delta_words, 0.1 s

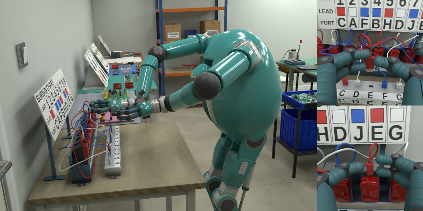R -337 433 1449, -99 -2 -15, -14 -3 99, 18, tips 0 -18 130, 12 17 131, -12 17 131. L -188 411 1277, -98 10 -18, -17 3 98, 7, tips 0 14 129, 12 -7 131, -12 -13 130. Base. Camera 587, -1 29 96, 100 4 0

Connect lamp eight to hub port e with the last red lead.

R right 8 up 2 away 1 tipaway 0 open 2t500499500i500501500m500501500 L left 2 down 11 away 1 tipaway 0 close 7t500486491i500511493m500512494
